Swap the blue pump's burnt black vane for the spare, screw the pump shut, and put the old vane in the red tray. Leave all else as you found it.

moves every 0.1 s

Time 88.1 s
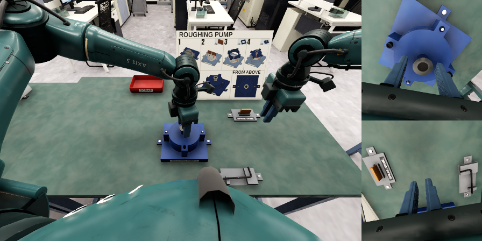C548 R564588333500600500501500400014e610511277 L500602333499600500521500402050e430522324 E510549

L500511500500531499500
L500506500500517499500
hold
hold
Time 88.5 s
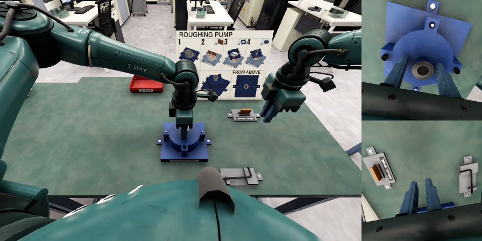C548 R564588333500600500501500400014e610511277 L500604333500600500500500400050e429525325 E510549

hold
L500500500500500500460
L500500500500500500460
L500500500500500500460
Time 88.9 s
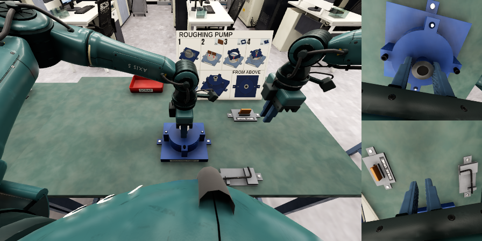C548 R564588333500600500501500400014e610511278 L500604333500600499500499400034e429525325 E510549

L500500500500500500464
hold
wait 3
L500493500
L500487500
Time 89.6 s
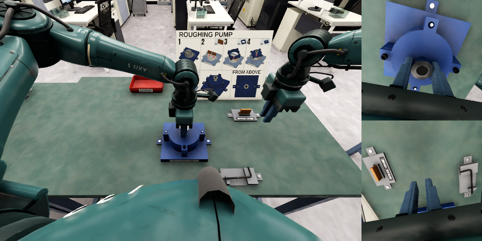C548 R564589333500600500501500400014e610511277 L500603333500600499500499400033e429525324 E510549

L501487500
hold
L500495500
hold
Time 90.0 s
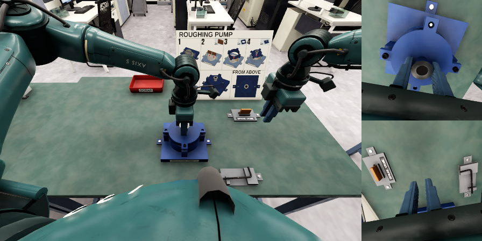C548 R564588333500600500501500400014e610511277 L500601333500600499500499400033e429523324 E510549

hold
L500486499
L500474499
L497465500e493480494
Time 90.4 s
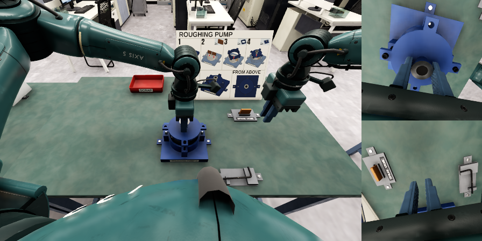C548 R564588333500600500501500400014e610511277 L500594333500600500500500400033e428521323 E510549

R498500499 L490465500
R488502500 L475474501
R474505500 L459487500
R460508501 L449496499
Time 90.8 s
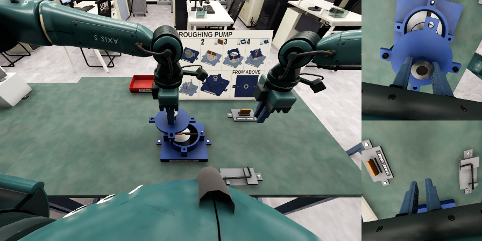C548 R557590333500600500501500400014e607511280 L487586333500600500500500400033e418516319 E510549

R451510501 L448498499
R448511501e466499527 L449498499e455503477
R446512501e463500527 L449498500e456504474
R446512501e461502526 L449497500e457506470
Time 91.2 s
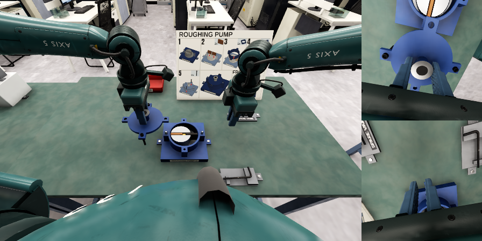C548 R536595333500600500501500400014e594511291 L466586333500600500500500400033e398518310 E510549

R446512501 L449498500e458509468
R447512500 L450498499e463510467
R450511500 L453498499
R460509499 L463498500
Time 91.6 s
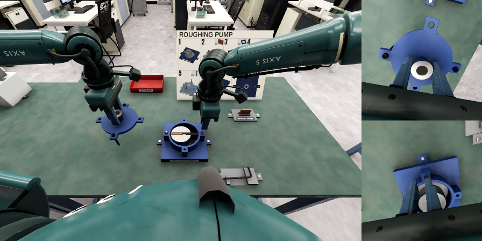C548 R515600334501600499501499400014e577514300 L446586332500600500500500400033e383522297 E510549

R471507499 L474497500
R485503500 L487497500
hold
hold
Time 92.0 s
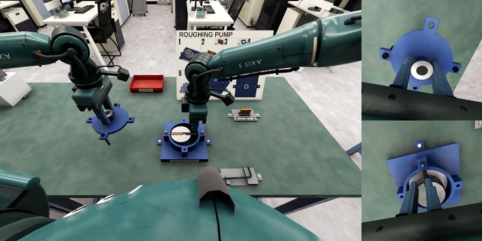C548 R509601333500600500500500400014e570515303 L440586332500600499500499400033e378525291 E510549

hold
R500500500
R500501499
R500507496
R501514494
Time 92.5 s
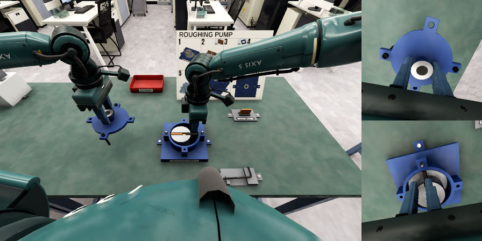C548 R509602333500600500501500400014e570516303 L440586333500600499500499400033e378525291 E510549

R500517494
R500516496
R500515498
R501514499
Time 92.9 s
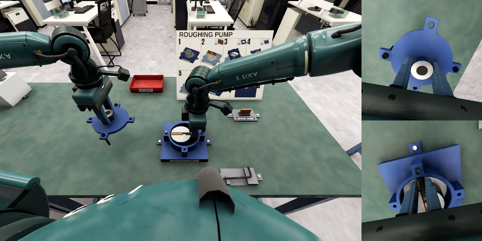C548 R509609331500600500501500400014e570519304 L440586333500600499500499400033e378525292 E510549

R500509499
hold
hold
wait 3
R501499500
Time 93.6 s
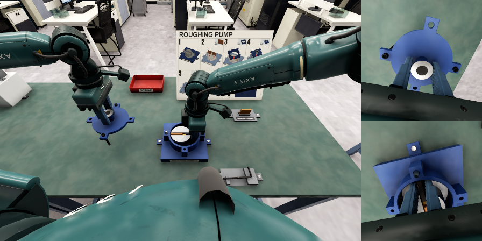C548 R509611331500600500501500400014e569520304 L440586333500600499500499400033e378525292 E510549

hold
hold
hold
R500500499500500500486
hold
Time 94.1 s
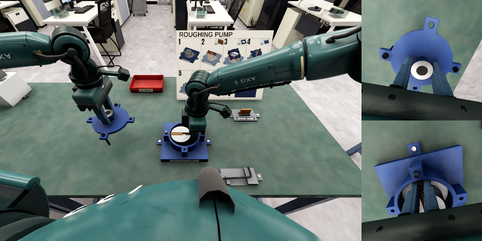C548 R509611331500600500500500400008e570520304 L440586332500600499500499400033e378525291 E510549

hold
hold
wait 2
R500487499
R501474499
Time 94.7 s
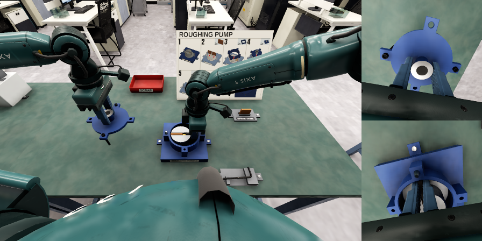C549 R509609331500600500500500400007e570519304 L440586332500600499500499400033e378525291 E510549

R502463499
R507461501e509478491
R523474505
R539491509
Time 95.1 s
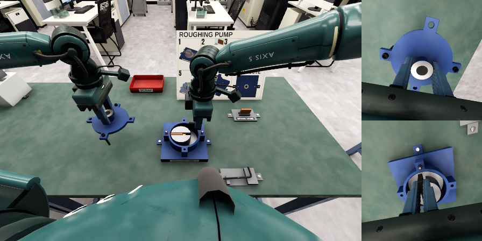C548 R513596332500600500501500400007e575512300 L441586333500600500500500400033e378525292 E510549

R551503512
R554506512
R555508512
R552510512e529505486
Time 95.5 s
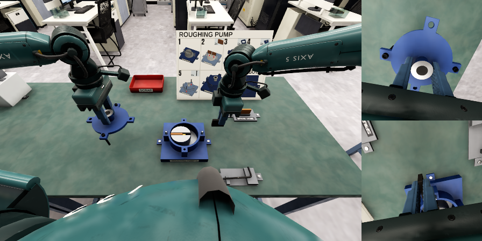C548 R534598337500600500501500400007e590514295 L440586333500600499500499400033e378525291 E510549

R543519510
R533529507
R517535503
R506533501
